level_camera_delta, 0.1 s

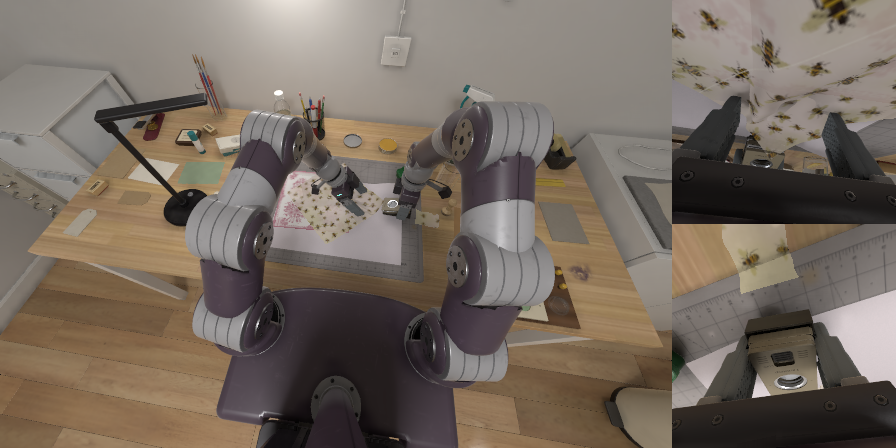R 214 643 428, 1 100 -1, -29 0 -96, 56. L 82 662 468, 60 80 -9, 16 0 99, 82. Base. Camera 684, 0 87 50, 100 0 0

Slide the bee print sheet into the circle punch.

R497502501500500500490 L499507500501500501499 B500500500
